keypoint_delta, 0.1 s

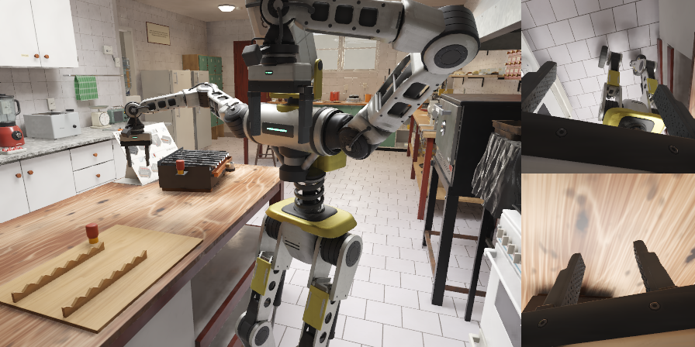R -480 325 1325, 0 100 -1, -99 0 -16, 56. L 32 100 638, 0 100 0, -70 0 72, 110. Base. Camera 527, 0 27 96, 100 1 0

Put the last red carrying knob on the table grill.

R500500500500500500500500500 L500500500 B500500567
